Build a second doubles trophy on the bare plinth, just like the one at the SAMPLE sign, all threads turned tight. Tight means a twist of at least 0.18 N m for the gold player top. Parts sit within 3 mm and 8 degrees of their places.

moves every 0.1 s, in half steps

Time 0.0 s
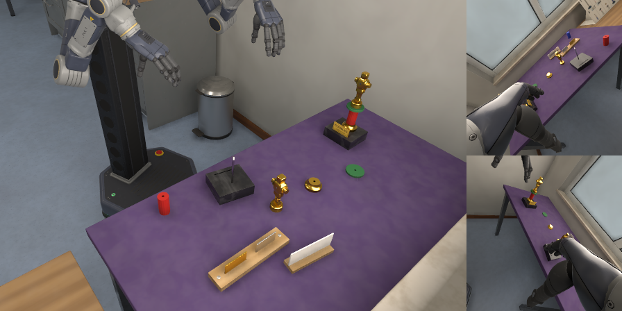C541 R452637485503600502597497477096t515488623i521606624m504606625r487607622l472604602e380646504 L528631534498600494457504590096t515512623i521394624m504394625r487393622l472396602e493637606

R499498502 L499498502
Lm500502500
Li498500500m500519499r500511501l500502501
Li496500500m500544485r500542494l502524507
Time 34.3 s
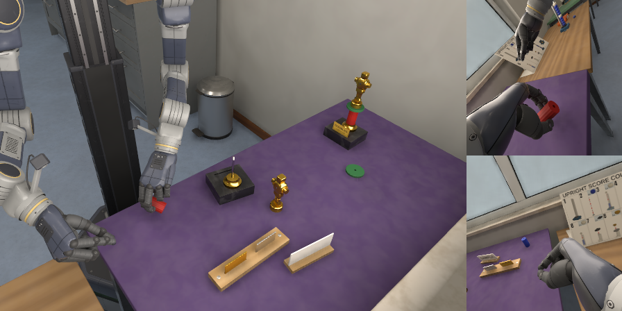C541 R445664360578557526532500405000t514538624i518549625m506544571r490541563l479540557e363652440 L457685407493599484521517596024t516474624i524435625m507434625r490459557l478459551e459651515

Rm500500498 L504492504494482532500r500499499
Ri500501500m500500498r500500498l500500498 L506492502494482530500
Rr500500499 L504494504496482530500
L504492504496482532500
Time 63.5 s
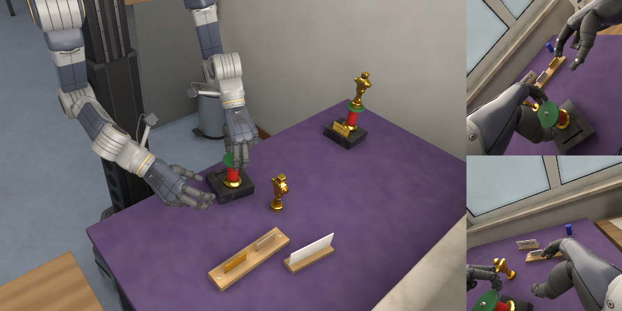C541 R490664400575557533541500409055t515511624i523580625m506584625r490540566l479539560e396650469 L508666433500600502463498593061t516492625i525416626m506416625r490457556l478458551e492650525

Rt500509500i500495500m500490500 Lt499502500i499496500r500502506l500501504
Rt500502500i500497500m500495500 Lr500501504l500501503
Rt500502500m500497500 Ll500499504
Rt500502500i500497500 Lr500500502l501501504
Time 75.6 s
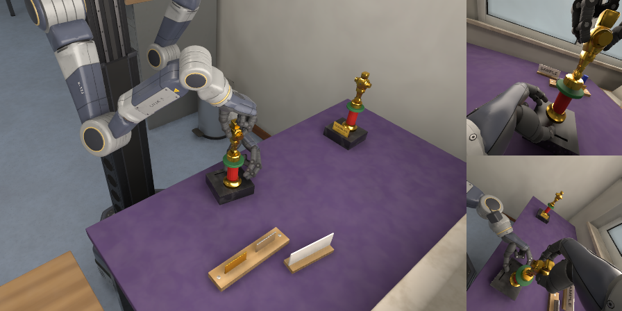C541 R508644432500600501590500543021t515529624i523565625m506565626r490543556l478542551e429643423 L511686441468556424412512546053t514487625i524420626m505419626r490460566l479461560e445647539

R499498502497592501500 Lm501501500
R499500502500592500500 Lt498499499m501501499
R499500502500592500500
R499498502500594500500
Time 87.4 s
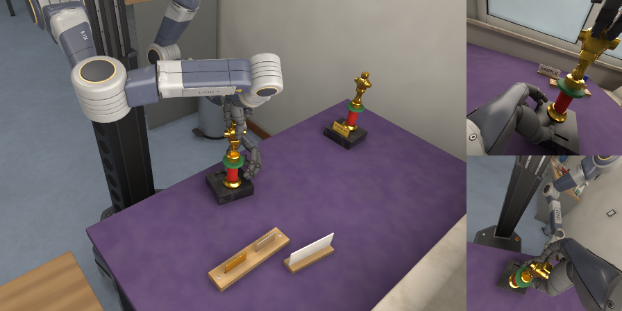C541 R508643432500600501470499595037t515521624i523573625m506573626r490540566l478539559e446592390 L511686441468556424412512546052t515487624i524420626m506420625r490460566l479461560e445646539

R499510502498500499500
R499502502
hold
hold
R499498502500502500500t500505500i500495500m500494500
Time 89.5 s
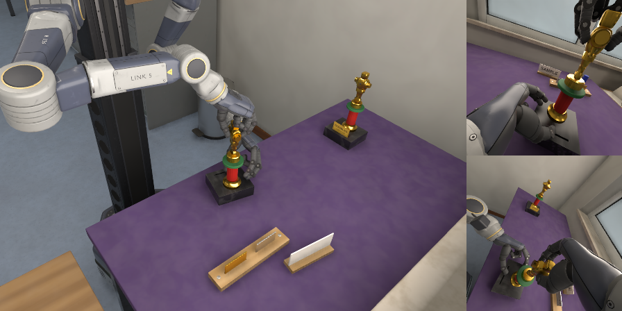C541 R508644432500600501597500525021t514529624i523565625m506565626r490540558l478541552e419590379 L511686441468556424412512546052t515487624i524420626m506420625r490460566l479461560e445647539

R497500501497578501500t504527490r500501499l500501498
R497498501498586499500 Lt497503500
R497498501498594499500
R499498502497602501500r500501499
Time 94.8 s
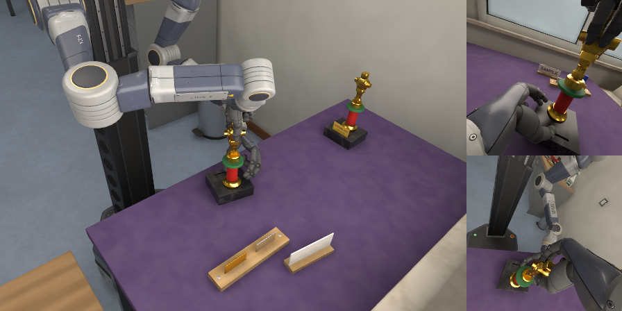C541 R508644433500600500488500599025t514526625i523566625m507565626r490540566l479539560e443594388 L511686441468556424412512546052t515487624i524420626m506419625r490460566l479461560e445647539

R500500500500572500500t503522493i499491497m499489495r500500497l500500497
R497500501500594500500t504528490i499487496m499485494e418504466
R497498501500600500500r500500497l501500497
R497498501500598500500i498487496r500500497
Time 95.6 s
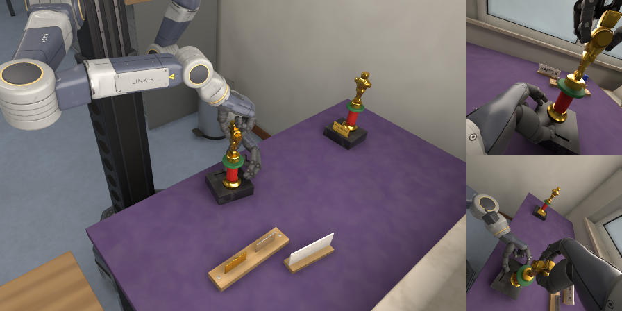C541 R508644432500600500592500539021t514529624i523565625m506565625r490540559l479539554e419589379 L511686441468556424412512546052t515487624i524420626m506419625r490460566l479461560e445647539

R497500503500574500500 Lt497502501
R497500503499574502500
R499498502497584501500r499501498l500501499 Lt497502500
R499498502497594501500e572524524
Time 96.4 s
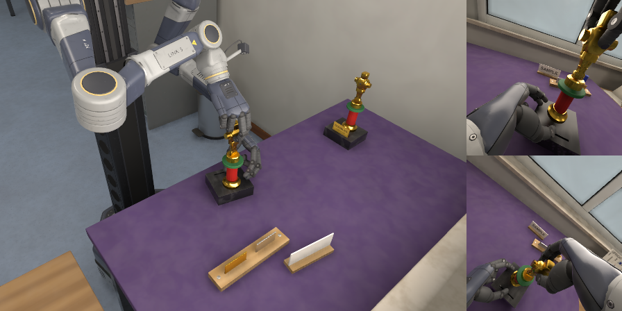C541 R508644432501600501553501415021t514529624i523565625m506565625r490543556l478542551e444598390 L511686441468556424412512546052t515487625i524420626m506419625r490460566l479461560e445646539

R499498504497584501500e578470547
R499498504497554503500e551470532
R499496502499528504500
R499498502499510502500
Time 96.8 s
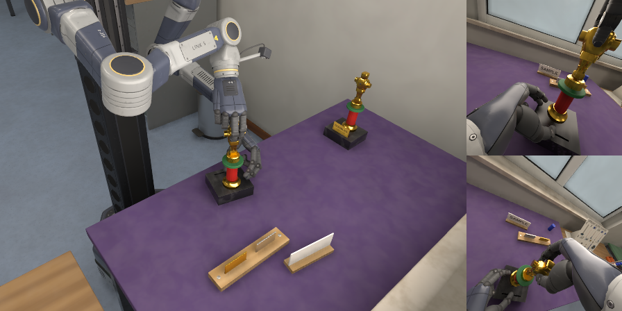C541 R508644432500600500520500402021t514529624i523565625m506565625r490543556l478542551e455593397 L511686441468556424412512546052t515487625i524420626m506419625r490460566l479461560e445646539

hold
Lt497502499
Rt504523492i499489497m500487495
R499496502500498500500t501510498i499495499m500495498e503486499
R499494502500494500500t500499500i500501500m500501500e501480496
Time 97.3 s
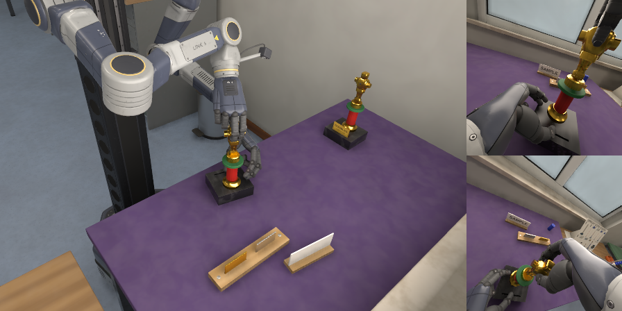C541 R508644432500600500521500402022t514528624i524565625m506565626r490543556l478542551e456592397 L511686441468556424412512546052t515487624i524420626m507419625r490460566l479461560e445646539

R499488502500490500500t500498500i500502500m499502500e500470494
R499476502500484500500t500497500i500503500m500503500e497464491
R499460502500476500500t500497500i500503500m500503500e490450484
R497448501500466500500t500494500i500506500m500506500r500498504l500499503e481446480
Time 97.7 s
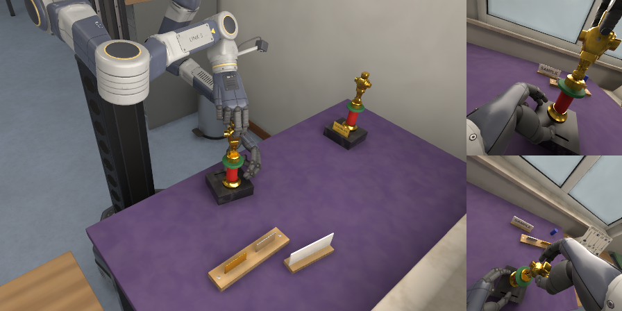C541 R508639433500600500533500406029t514525624i523569625m506568626r490543556l478542551e455584395 L511686441468556424412512546052t515487624i524420626m507419625r490460566l479461560e445647539

R497460501500440500500t501496500r500499504e455458463
R497484501500410500500i500502500m500503500r500498507l501498506e424474447 Lt496501501
R496498499500394500500e399486441
R496500499500392500500r500500503l500500503
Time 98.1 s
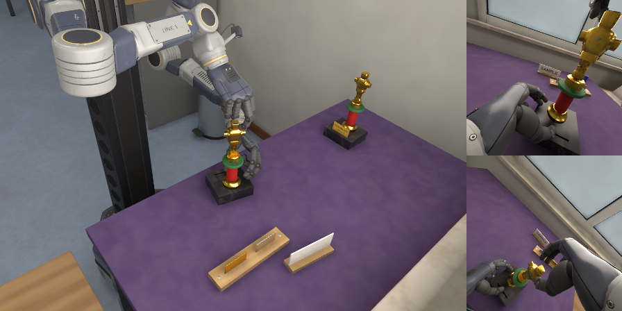C541 R508634433499600500581500442037t515521624i523573625m506573626r490541563l479539557e440577385 L511686441468556424412512546052t515487625i524420626m507419625r490460566l479461560e445647539

R497500501500400500500r500500502l500500502e401496461
R499500502502410501500r500500502
R499500502503416499500
R500498500503422499500r500500501l501500501 Lt497502499
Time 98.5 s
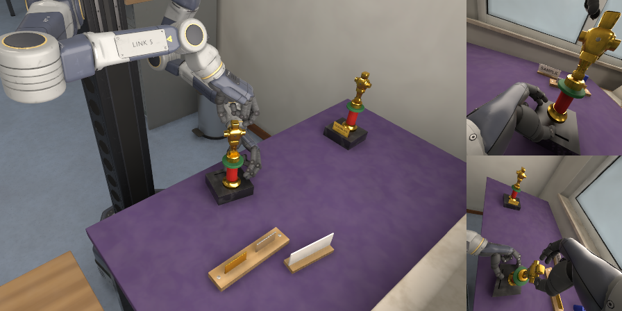C541 R508634433499600499600501509037t515521624i523573625m506573626r490541565l478539559e423577379 L511686441468556424412512546052t515487625i524420626m506419625r490460566l479461560e445647539

R500498500503426499500
R502498501503426499500
R501500503501424498500
R499500502500422500500
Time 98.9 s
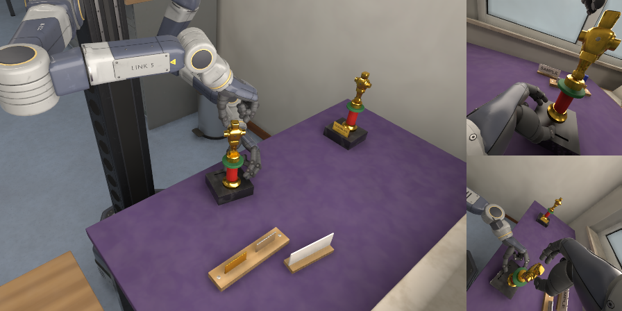C541 R508634432500600500579500561037t515521624i523573625m506573626r490541566l479539559e420583378 L511686441468556424412512546052t515487624i524420626m506419625r490460566l479461560e445647539

R499500502500416500500
R499500502500404500500
R499500502500394500500e585512531
R501500503500390500500
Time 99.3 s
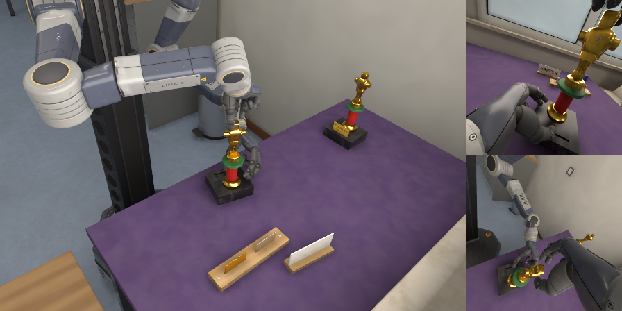C541 R508634432500600500520500598037t515521624i523573625m506573626r490541566l479539559e434590383 L511686441468556424412512546052t515487624i524420626m506419625r490460566l479461560e445647539

R501504504500406500500e586492541
R499516504500440500500
R497530501497468501500
R496540499
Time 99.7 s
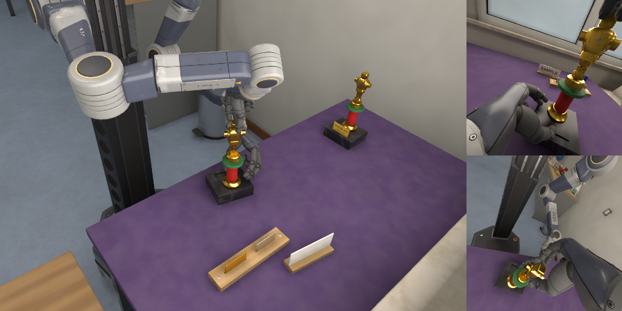C541 R508638433500600501471499596037t515521624i523573625m506573626r490541566l479539559e446590390 L511686441468556424412512546052t515487624i524420626m507419625r490460566l479461560e445646539

R498538499498498499500e503510503
R498526499e500504500
R499512502e499508502
Re501506503
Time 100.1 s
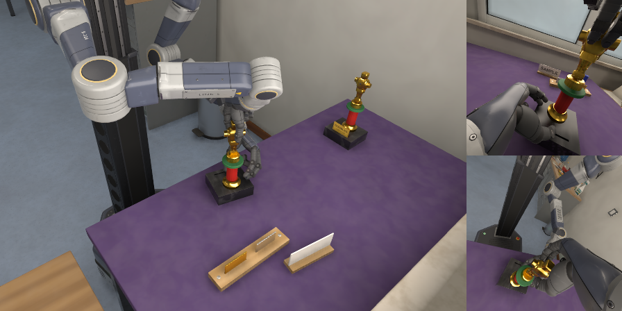C541 R508644432500600500470500595037t515521624i523573625m506573626r490541566l479539559e446592390 L511686441468556424412512546052t515487624i524420626m507419625r490460566l479461560e445646539

hold
hold
R498500499500502500500t500505500i500495500m501494500
R498500499500504500500
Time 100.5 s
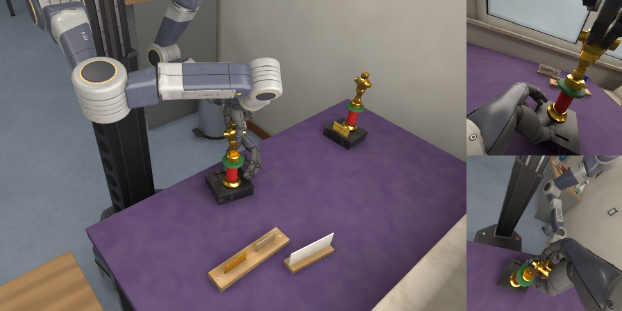C541 R508644432500600500471500596031t515523624i523570625m506570626r490541566l479539559e446592390 L511686441468556424412512546052t515487624i524420626m507419625r490460566l479461560e445646539

R497500501500506500500i500495500m500494500
R499498504500506500500t500504500i500495500m500494499 Lt496501501
R499498502500506500500t500504500i500495500m500494500
R499498502500510500500t500501500i500501500m500499500
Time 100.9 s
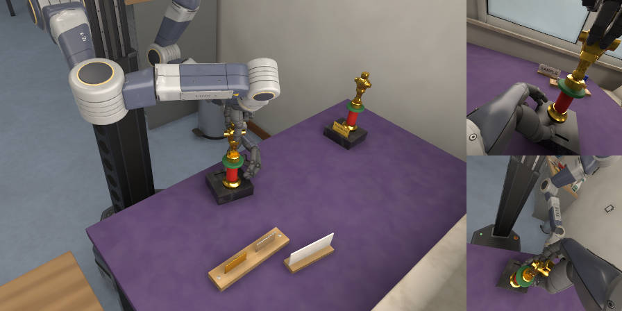C541 R508644433500600500475500597024t515526625i524566626m507565626r490541566l479539559e445593390 L511686441468556424412512546051t515486625i524420626m506419625r490460566l479461560e445646539

R500500500500526500500t501509498i499495499m499495498l500500499
R498500499500546500500t502520494i499490497m499490495r500500497l500500497e457508478 Lt496502499
R498500499498572499500t503528490i498486495m499486493
R498500499498594499500t503526490r500500497l501500497e416506466
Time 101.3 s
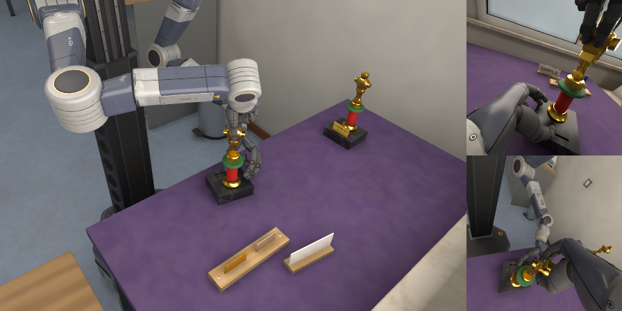C541 R508644432499600499518501598021t515528624i523565625m506564625r490541563l479539557e436595385 L511686441468556424412512546052t515487625i524420626m506419625r490460566l479461560e445646539

R497498501501602498500t503527490i498486496m499485494r500500497l501501498
R497498501501598498500l501501498e430486476
R497498501500590500500r500500497l500500498
R497498501500580500500l500500498
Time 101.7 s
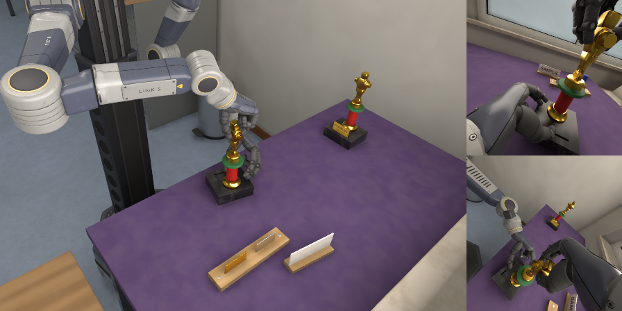C541 R508644432499600500578501562021t515529624i523565625m506565625r490541560l479540554e421592380 L511686441468556424412512546052t515487624i524420626m506419625r490460566l479461560e445647539

R497500501500574500500r500501497l500500498
R497500501500574500500e497488497
R497500503498574499500r500501498l500501498
R497500503498576499500
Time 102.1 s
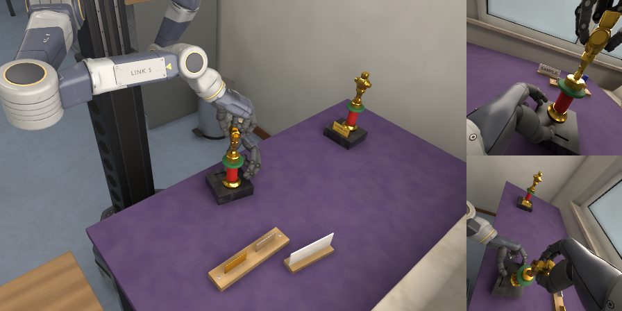C541 R508644432500600500599500511021t515529624i523565626m506565626r490542557l479541552e420589379 L511686441468556424412512546052t515487624i524420626m506419625r490460566l479461560e445647539

R499500502498584499500
R499498502499592502500r499501499l500501500 Lt497501500
R499498502499600502500e589524536
R499498502497606501500
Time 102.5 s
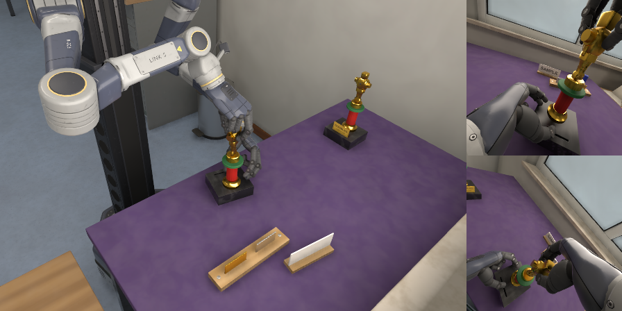C541 R508644432500600501588501452021t515529624i523565626m506564626r490542556l478542551e433595384 L511686441468556424412512546052t515487624i524420626m506419625r490460566l479461560e445647539

R499498502497608501500e604522562
R499498504497606501500e599494560
R499498504497584501500e578470547
R499498504497554501500e549468530 Lt497501499
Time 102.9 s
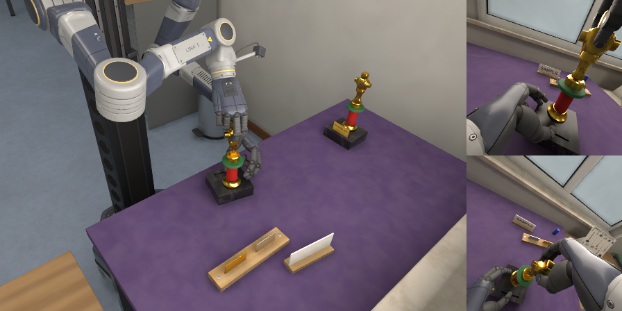C541 R508644432501600501528500404021t514528624i523564625m506564626r490542556l478542551e452595395 L511686441468556424412512546052t515487625i524420626m507419625r490460566l479461560e445646539

R499498504497528501500
L497500501
hold
hold
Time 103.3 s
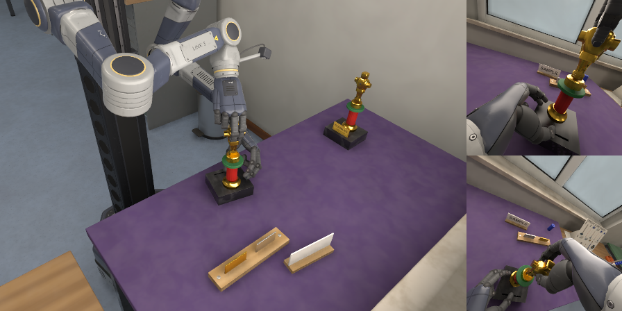C541 R508644432500600500521500402021t514529624i523564626m506564626r490542556l478542551e456593398 L511686441468556424412512546052t515487624i524420626m507419625r490460566l479461560e445647539

R499496502500498500500t502517495i499491497m500491496e501488498
R499494502500494500500t500503500i500498500m500498500e500476494
R499486502500488500500t500499500i500501500m500501500e500468494 Lt497501501
R499472502500482500500t500498500i500502500m500503500e497460491 Lm499501500
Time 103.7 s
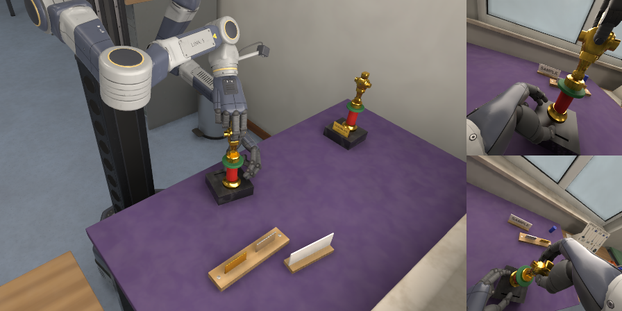C541 R508643432500600500527500404025t514526625i523566626m506566626r490542556l478542551e455589396 L511686441468556424412512546052t515487624i524420626m506419625r490460566l479461560e445647539

R499454502500474500500t500497499i500503499m500503499e487448481
R497448501500462500500t500495500i500505500m500506500r500499501l500499501e475446473
R497466501502434501500t501495500i500506500m500506500r500497503l500500503e449462461
R497488501501406503500i500504500r500499506l500499504e419476445
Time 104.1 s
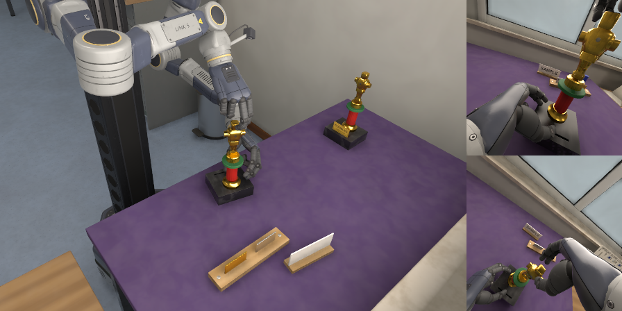C541 R508635433500600500555500417035t514522624i523571626m506572626r490541558l478541552e449579390 L511686441468556424412512546051t515486625i524420626m506420626r490460566l479461560e445646539

R498498499500394500500r500499505l501497504e398486443 Lm500500499
R496500499500394500500l501498504
R497500501501402498500r500500502l501499503e402498463 Lt497502499
R499500502503410499500r500500502
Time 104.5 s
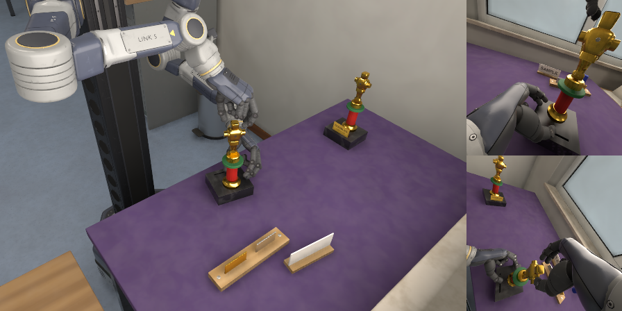C541 R508635433499600499599501488038t515521624i523573625m506573626r490540563l479539558e429576380 L511686441468556424412512546051t515486624i524420626m506420625r490460566l479461560e445646539

R499500502502416501500r500500502l500500502 Lm500500501
R499498502503422499500r500500502
R502498501503426499500r500500502
R502498501503428499500
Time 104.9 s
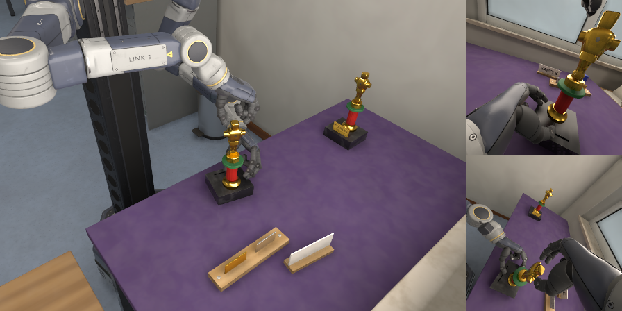C541 R508634432499600500589501545038t515520624i523573625m506573626r490540566l478539559e420578378 L511686441468556424412512546052t515487624i524420626m506420625r490460566l479461560e445646539

R501500503501426498500
R499500502500422500500
R499500502500412500500
R499500502500400500500 Lm500499500
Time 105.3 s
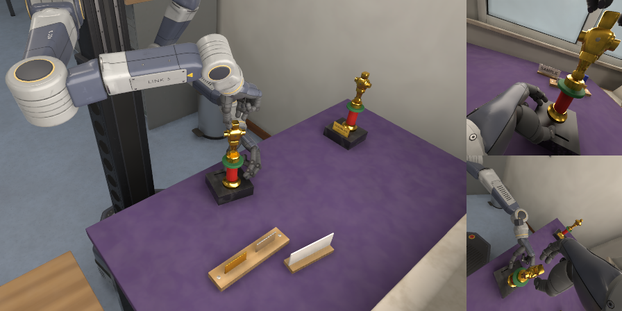C541 R508634432500600500545500589038t515520624i523573625m506573626r490540566l478539559e426588380 L511686441468556424412512546052t515487624i524420626m506420625r490460566l479461560e445646539

R499500504500394500500e586512533
R499500504500392500500
R499508502500412500500e580486538
R499520502500444500500e552492527 Lt497501501
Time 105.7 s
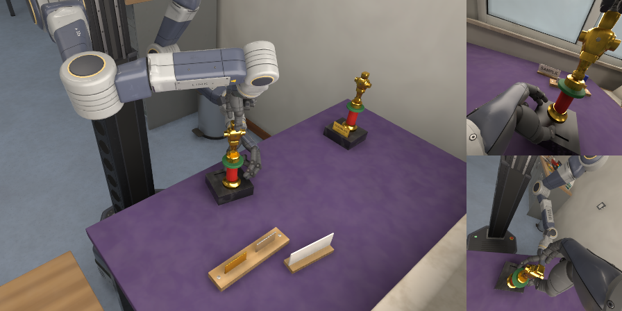C541 R508636433500600501477499597038t515520624i523573625m506573626r490540566l478539559e443589388 L511686441468556424412512546052t515487624i524420626m506420625r490460566l479461560e445646539

R498532499498472499500e526506517
R498540499e510516509
R497536501e503518505
R497524501
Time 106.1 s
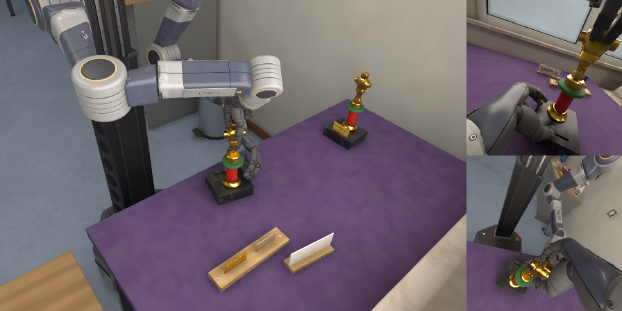C541 R508644433500600500469500595038t515520624i523573625m506573626r490540566l478539559e446591390 L511686441468556424412512546052t515486625i524420626m506419625r490460566l479461560e445647539

R500510500 Lt497502499
hold
hold
Ri500499500m500498500 Lm500501500
R497498501500502500500t500505500i500495500m500494500
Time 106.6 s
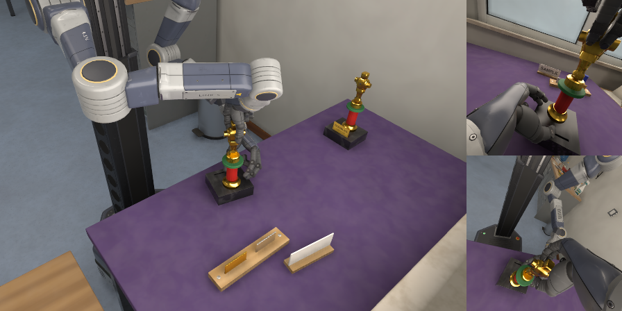C541 R508644432500600500470500595037t515521624i523572625m506572626r490540566l478539559e447592390 L511686441468556424412512546052t515487624i524420626m506419625r490460566l479461560e445647539

R497500501500504500500
R497500501500506500500i500495500m500494499
R499498502500506500500t500504500i500495500m500494499
R499498502500506500500i500495500m500494500
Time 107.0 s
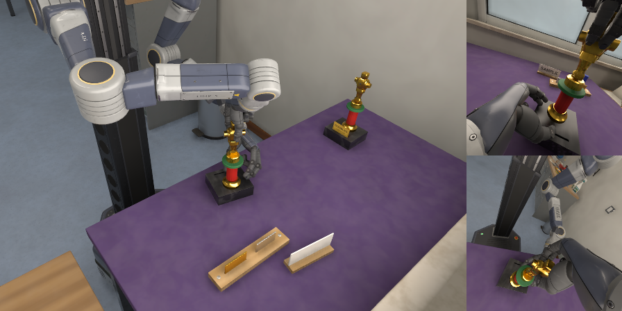C541 R508644432500600500474500596025t515526624i524567626m506566626r490540566l478539559e446593390 L511686441468556424412512546052t515487624i524420626m506420625r490460566l479461560e445647539

R499500502500510500500t500504500i500500499m501500500
R499500502498526499500t500504499i500497499m500497499
R498500499498546499500t501515496i499492498m500492496r500501498l501500498
R498500499500572500500t503524491i498487496m499486494r500500497e434506469
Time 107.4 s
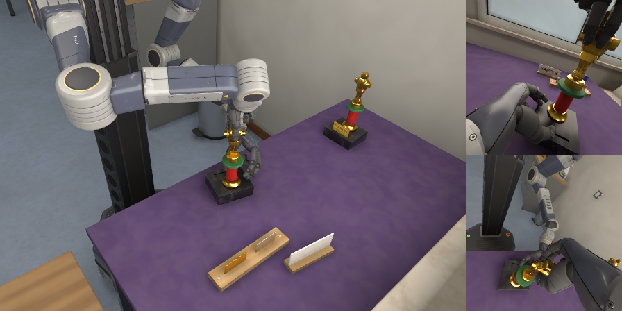C541 R508644432500600500500500600022t514528624i524565625m507565625r490540565l479539558e440594387 L511686441468556424412512546052t515487624i524420626m506420625r490460566l479461560e445647539

R498500499500594500500t504527490i498486495m499485493r500500497l501501497
R497498501500602500500i498486496m499485494r500500497
R497498501501600498500r500500497l501500498e428486476
R497498501501590498500r500500497l500500498
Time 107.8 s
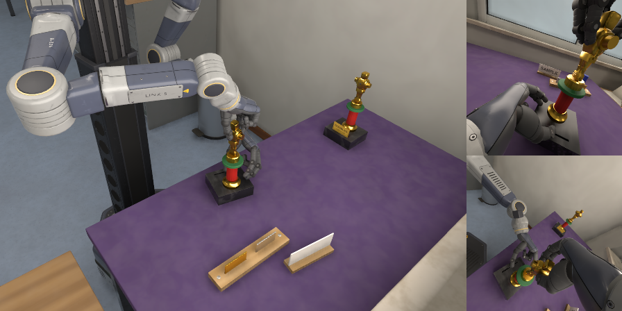C541 R508644432500600500568500573021t515529624i523565625m507565625r490540561l479540556e424593380 L511686441468556424412512546052t515487624i524420626m506420625r490460566l479461560e445647539

R497498501500580500500r500500497l500500498
R497500503500574500500e485482495
R497500503498572499500r500501497l500501498
R497500503498574499500
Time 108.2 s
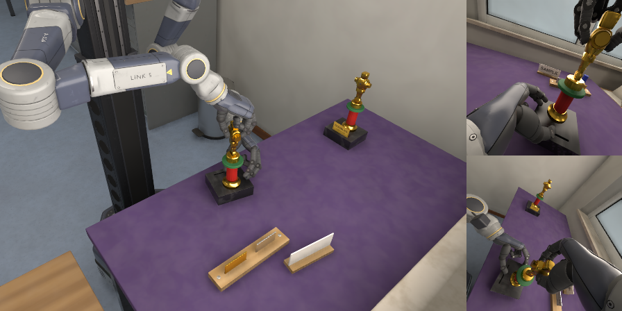C541 R508644432500600500597500526021t515529624i523565625m507565625r490541558l478541553e419589379 L511686441468556424412512546052t515487624i524420626m506420625r490460566l479461560e445646539

R499500504499576502500
R499500504499584502500r500501499l500501498
R499498504498592499500e571528526 Lm500499500
R499498504498600499500
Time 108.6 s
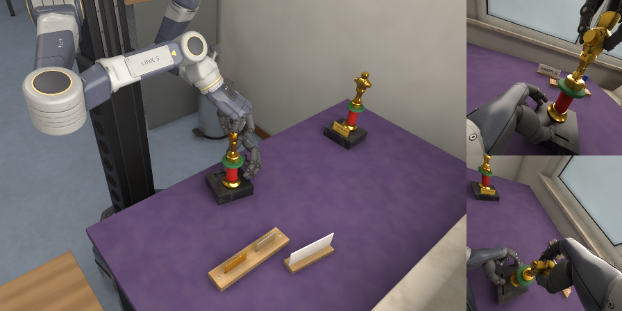C541 R508644432500600501592500461021t515529624i523564625m507565625r490542557l478542551e428594382 L511686441468556424412512546052t515487624i524420626m506420625r490460566l479461560e445646539

R501498503497606501500r500501499e605524552
R501498503497608501500e606520562
R499498504497606501500e599492560 Lt497502501
R499498504497584501500e578470547
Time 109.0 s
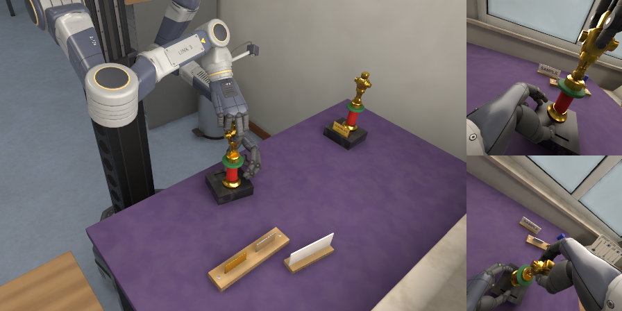C541 R508645432501600501538501407021t514528624i523564625m506565625r490542556l478542551e449597393 L511686441468556424412512546052t515487625i524420626m506419625r490460566l479461560e445646539

R501498504497554501500e549470530
R499498502499528502500
R499498502
Lt497502499
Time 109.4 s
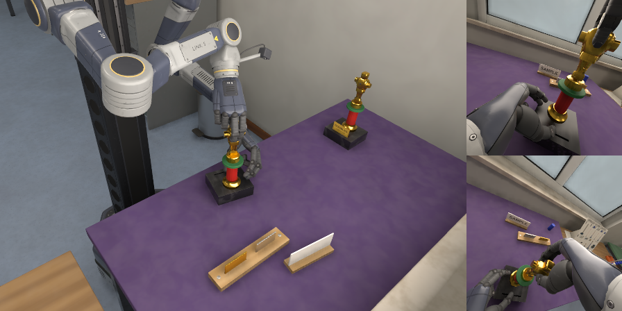C541 R508645432500600500520500402021t514528624i523564625m506565625r490542556l478542551e455594397 L511686441468556424412512546052t515487625i524420626m506419625r490460566l479461560e445647539

hold
Rt505523492i499488496m499487495
R499496504498498499500t502510498i500495499m500495498e503486499
R501494503498494499500t500499500i500501500m500501500e503476497
R501488503500488500500t500498500i499502500m500502500e499470491
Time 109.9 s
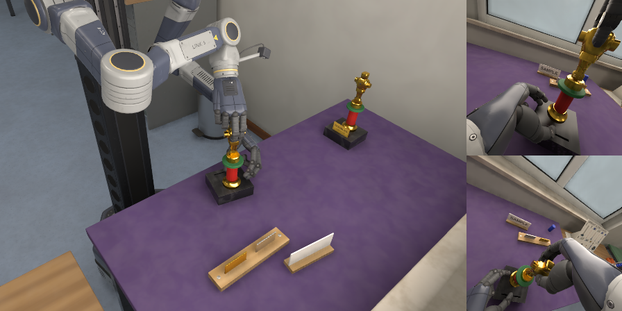C541 R508644432500600500523500403024t514526624i523566626m506566626r490542556l478542551e456591397 L511686441468556424412512546052t515487624i524420626m506419625r490460566l479461560e445646539

R499476502500484500500t500497500i499503500m500503500e493468487
R497460501499476502500t500497500i500503500m500504500e489448482
R497448501499466502500t500494500i500506500m500506500r500500503l500499503e483442480 Lm500501500
R497460501500440500500t501496500i501505500r500499504e454458460
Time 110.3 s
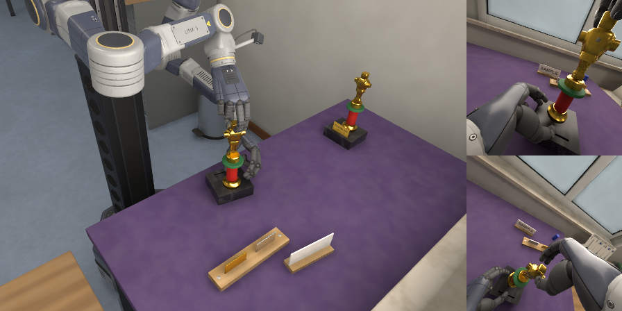C541 R508635433500600500545500411034t514522624i523571626m506572626r490542558l478541552e453581394 L511686441468556424412512546052t515487624i524420626m506419625r490460566l479461560e445646539

R497484501502410501500r500497504l501498506e422474447
R498498499502396501500r500499505l500499504e401486442
R498500499500392500500l500500503
R497500501501398498500r500501503l500500502e401496463 Lt496502500
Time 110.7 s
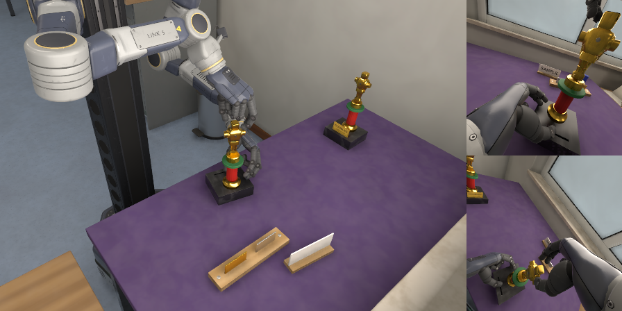C541 R508635432499600500595501468037t515521624i524573626m506573626r490541563l478540557e434577382 L511686441468556424412512546052t515487624i524420626m506420625r490460566l479461560e445647539

R497500503503408499500r500500502
R497498501502416501500r500500502
R500498500503422499500l501500501
R502498501501426498500r500500501
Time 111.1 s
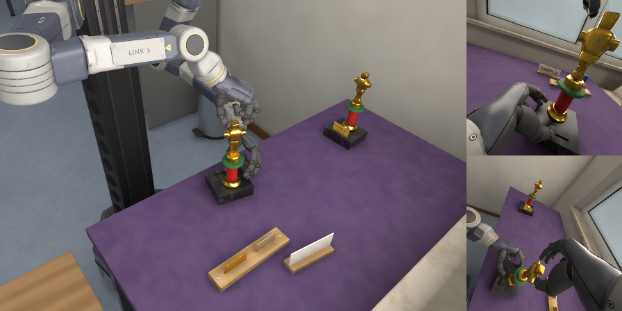C541 R508635432499600500595501530038t515521624i524573626m506573626r490541565l479540559e421577378 L511686441468556424412512546051t515487625i524420626m506420625r490460566l479461560e445647539

R502498501501428498500
R501500503503426499500l500499501
R499500502502422501500 Lt497502499
R499500502500416500500
